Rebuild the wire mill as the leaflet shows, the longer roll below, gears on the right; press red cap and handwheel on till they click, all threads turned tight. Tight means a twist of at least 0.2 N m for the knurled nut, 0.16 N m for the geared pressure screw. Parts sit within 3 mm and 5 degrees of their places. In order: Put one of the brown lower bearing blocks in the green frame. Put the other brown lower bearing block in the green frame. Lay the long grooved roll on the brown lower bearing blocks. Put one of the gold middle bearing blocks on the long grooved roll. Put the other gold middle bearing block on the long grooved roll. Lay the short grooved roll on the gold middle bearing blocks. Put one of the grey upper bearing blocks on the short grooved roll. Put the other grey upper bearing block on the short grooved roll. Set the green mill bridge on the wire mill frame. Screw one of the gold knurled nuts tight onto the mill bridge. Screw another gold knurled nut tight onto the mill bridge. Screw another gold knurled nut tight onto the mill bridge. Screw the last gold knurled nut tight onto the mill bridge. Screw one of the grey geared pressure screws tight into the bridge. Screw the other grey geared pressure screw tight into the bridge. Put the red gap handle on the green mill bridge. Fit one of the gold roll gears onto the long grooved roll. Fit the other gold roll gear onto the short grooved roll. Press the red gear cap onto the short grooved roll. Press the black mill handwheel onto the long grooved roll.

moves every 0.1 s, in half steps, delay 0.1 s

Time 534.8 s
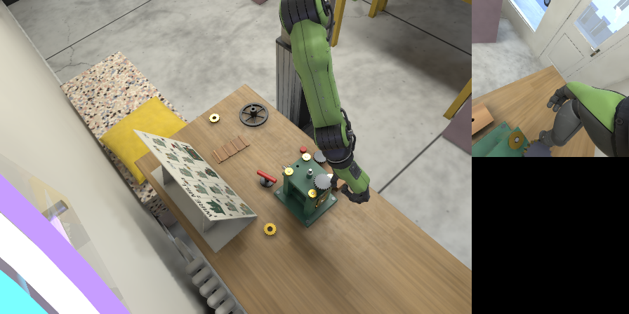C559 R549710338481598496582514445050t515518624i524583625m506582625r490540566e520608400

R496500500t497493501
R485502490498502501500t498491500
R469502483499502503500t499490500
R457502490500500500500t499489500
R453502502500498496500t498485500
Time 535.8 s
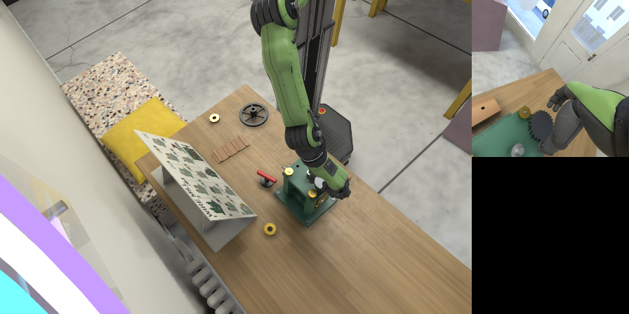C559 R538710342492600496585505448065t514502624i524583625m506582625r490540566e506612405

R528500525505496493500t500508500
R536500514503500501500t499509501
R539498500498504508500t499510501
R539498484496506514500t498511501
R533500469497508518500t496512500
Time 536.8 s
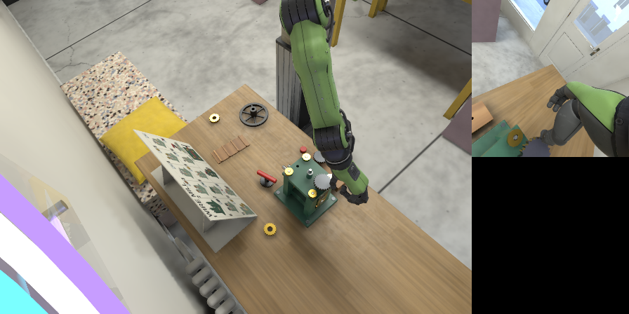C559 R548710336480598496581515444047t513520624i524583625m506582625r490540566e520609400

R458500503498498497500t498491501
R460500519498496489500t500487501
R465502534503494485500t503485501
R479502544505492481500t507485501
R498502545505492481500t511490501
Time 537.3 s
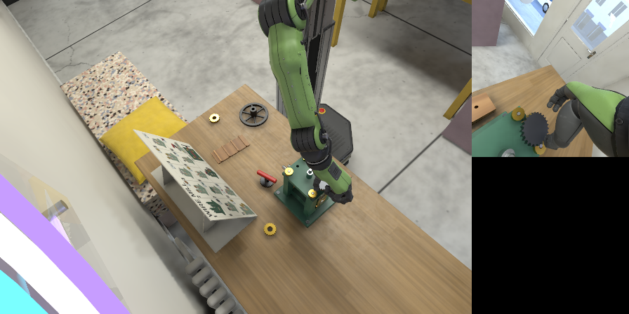C559 R538710339488599496584508447056t506512623i524583625m506582625r490540566e509612403

R518500538505494485500t510496501
R530498529505496493500t507500500
R539500512501500502500t504503500
R541500499498504508500t502505500
R538500485496506514500t499507500
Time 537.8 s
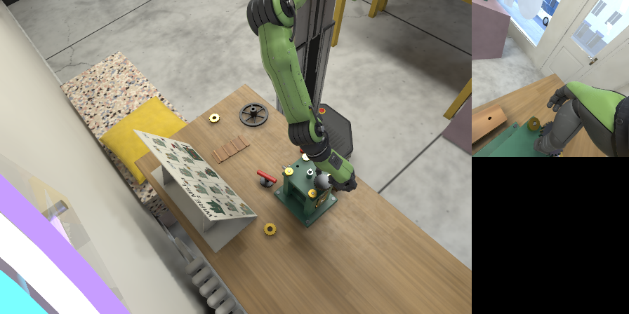C559 R544710346495600498586503449064t520503624i524583625m506582625r490540566e503612406

R531498473498506517500t497508500
R518500464498506517500t495508500
R503500457496506514500t492507500
R483500459496504509500t490505500
R468500468497502506500t488500500
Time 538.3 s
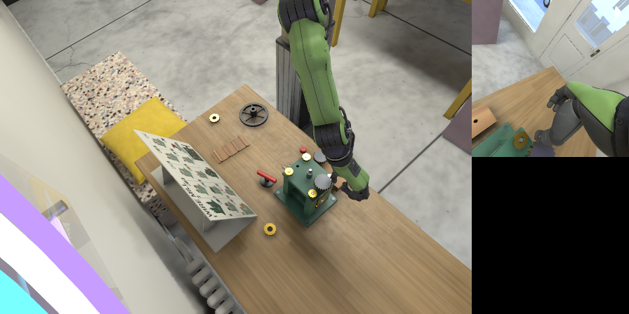C559 R549710338481598496582514444051t522516624i524583625m506582625r490540566e519609400

R457502486498500501500t491496500
R454502504500498496500t493492500
R456500521500496488500t497488501
R465500534503494485500t501486501
R478502543503492482500t506486501
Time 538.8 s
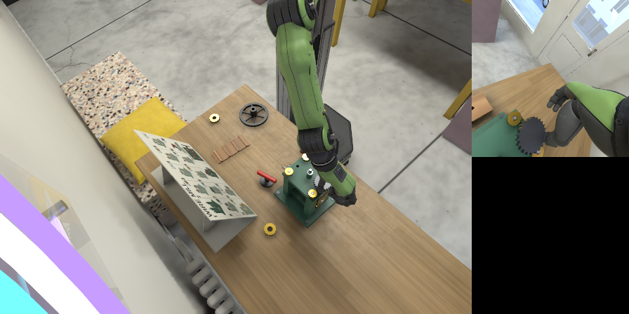C559 R540710337484599495583510445050t505517623i524583625m506582625r490540566e513611402

R497502546505490481500t510490501
R516500539505492485500t510496501
R529500527505496493500t507501501
R539500515503500501500t505504500
R541500499498504508500t503506500
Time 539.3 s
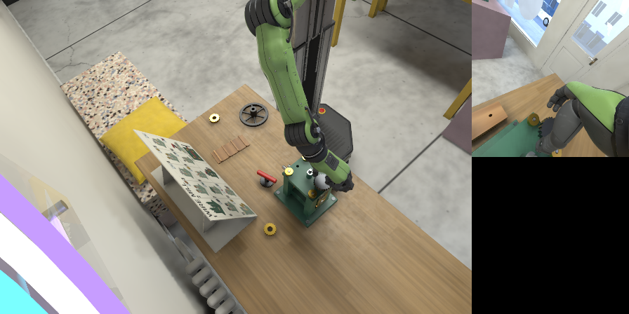C559 R543710346496600498587503450065t518502624i524583625m506582625r490540566e503612406

R538500485496506514500t500508500
R531500473498508517500t497509500
R517500462498508517500t495509500
R503500457496506514500t493508500
R483500459494504510500t490504500
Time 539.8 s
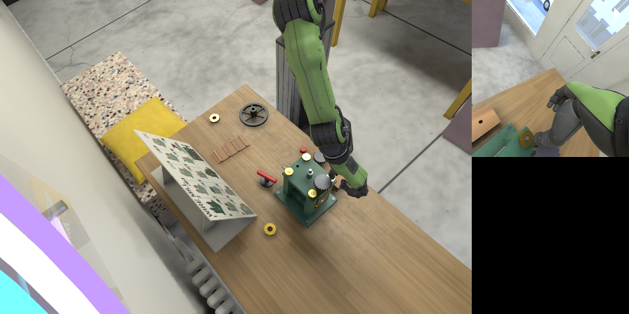C559 R550711341483599497582513445054t523513624i524583625m506582625r490540566e517609401

R468500468497502506500t489500500
R458500487498500501500t493496500
R454500504500498496500t495491500
R456500521501496490500t498487500
R463502533501494486500t502485501
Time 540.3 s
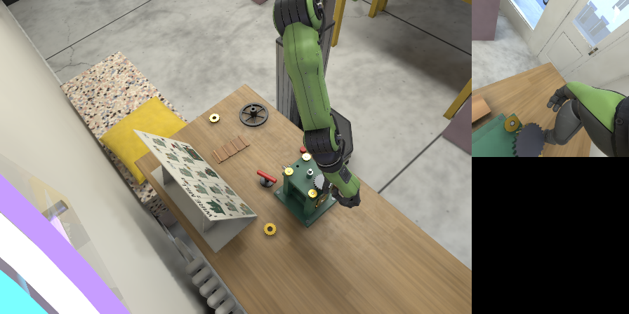C559 R541710336483598495582512444046t507521623i524583625m506582625r490540566e514611402

R479502544503492482500t506484501
R492502546505492481500t510488501
R491500533505492485500t511495501
R486500520506492490500t508500501
R485500511498484497500t502505500
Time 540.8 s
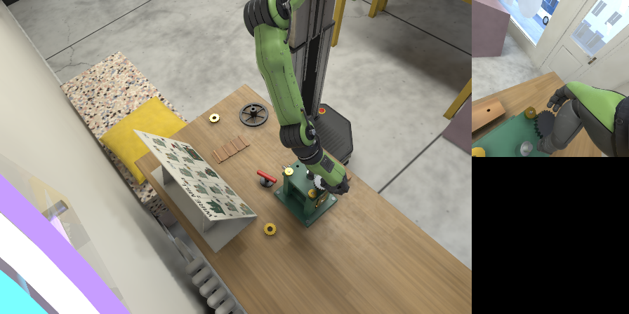C559 R537710344496600497587502450064t515504624i524583625m506582625r490540566e501614407

R488502507491478501500t499507500
R493500504492484502500
hold
R501498502500498500500
hold
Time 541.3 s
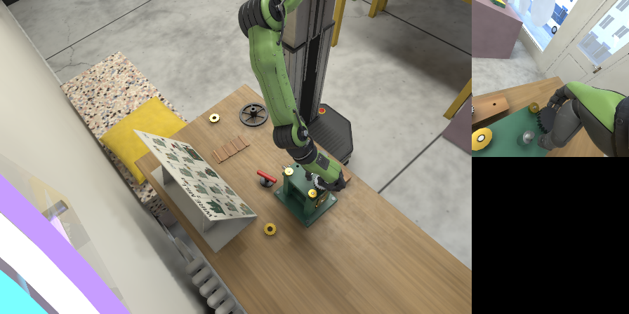C559 R535711345497600493592500461057t515511624i524583625m506582625r490540566e498616408

hold
hold
hold
R501500502494488501500
R502500503489480504500
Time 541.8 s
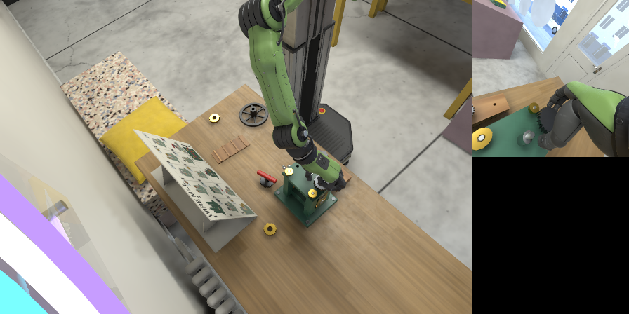C559 R535711345497600493593500462057t515511624i524583625m506582625r490540566e498616408

R501500502490484503500
hold
R501500502
hold
hold
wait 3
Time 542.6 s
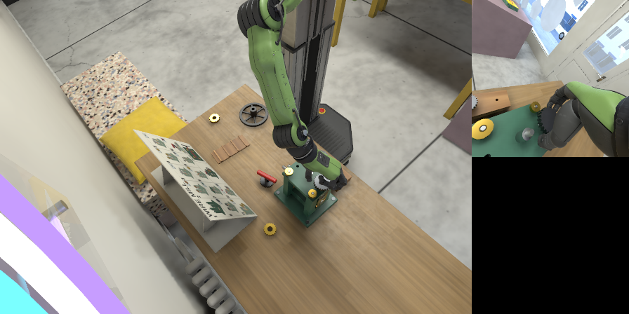C559 R535711345496599487596500471057t515511624i524583625m506582625r490540566e497616409

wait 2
R502500499t500508500i500492500m500492500
Rt500512500i500488500m500488500
Rt500511500i500488500m500488500
Rt500499500i500499500m500499500
Rt500505499i499498499m500498499r500500499
Rt501513498i499495499m500495498r500500497
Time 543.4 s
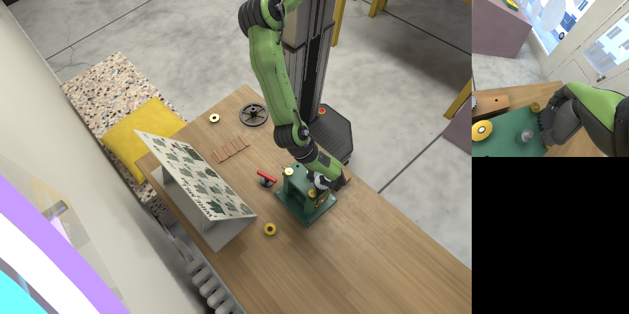C559 R536710345496599487596500471045t515516625i524575626m506576626r490540566e498616408

Rt501517497i499492499m500492498
Rt501515497i499491498m500492497r500500497
R502500499502506499500t501516497i499489498m500489497r500500497
R501502497506514499500
R501500497510520497500t501517497r500500497
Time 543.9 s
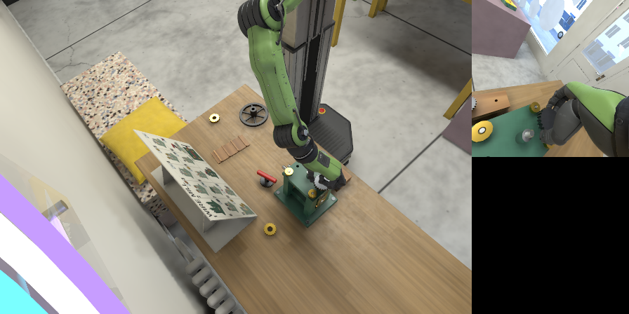C559 R536711345496599488595500468042t515519624i524575625m507576625r490540561e497616409

R500502496511522496500
R498502497510522494500t503517497r500501497
R498500497510522494500
R498500497510524494500
R498502497510524494500t505518497r500501498
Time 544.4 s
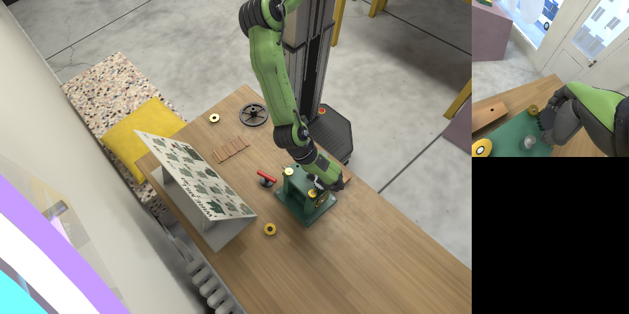C559 R536711345500600500586500449041t513519624i525574625m507575625r490541557e498616408

R497502499510524494500
R497502499511524491500t507518497r499501499
R496502498511524491500
R496502498509522492500
R497500499508522491500
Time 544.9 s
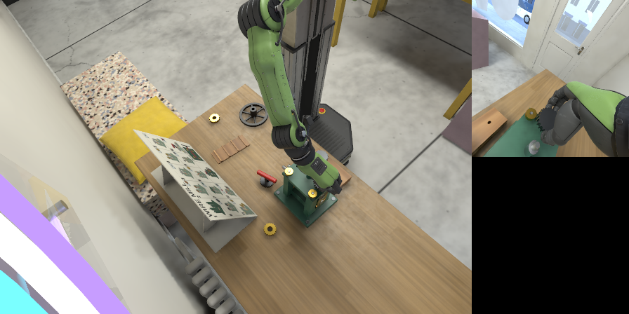C559 R535711345507599508575500433041t513519624i525574625m507575625r489542556e497616408

R497500499510524490500
R497502499510524490500t509518496r500501500
R497502499508524491500
R497500499507518492500
R500500500504510495500
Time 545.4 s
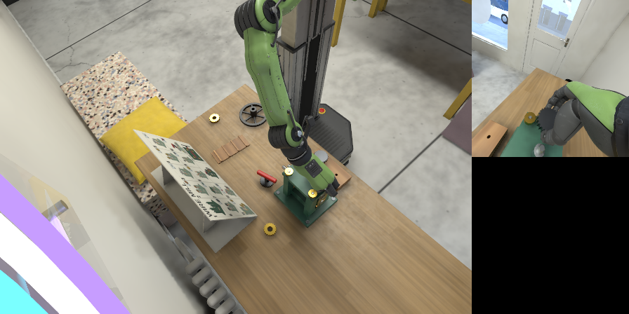C559 R535711345518597513560500420041t513519624i525574626m507575625r489543556e495618410

hold
R500500500
hold
Rt505509499i498495499m499495499
Rt499500500i500500501m500499500
Rt500498500i500502500m500501500
Rt500497500i500502500m500503500
Rt501497500i500503499m500504500
Rt501493500i500508500m500507500r500499502
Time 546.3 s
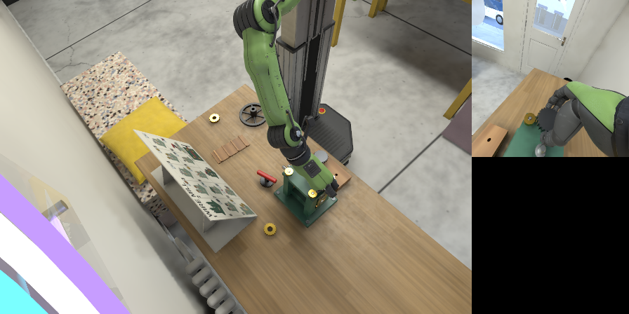C559 R535711345519597514558500418047t513516624i525577626m506578625r489543556e495618410

Ri499506500m500504500r500499505
Rt501495500
Rt501495500r500499505
Rt502495500i499500500r501499505
R501500502496492505500t502494500r501499504
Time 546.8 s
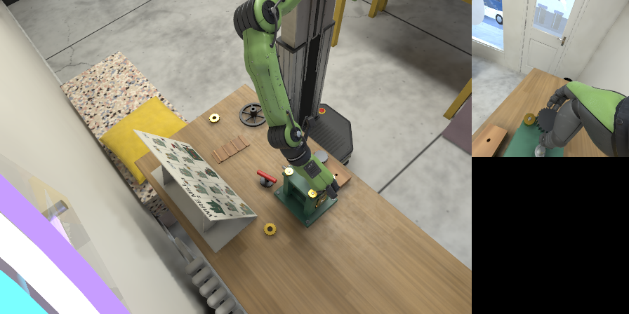C559 R535711345519597514558500418055t514513624i524584626m507583625r489542562e495618410

R502498503490476510500r500499503
R503498505486464515500t501493500
R503500505484460516500t500493500r500499501
R502500503483460514500t500493500
R500500504482460513500
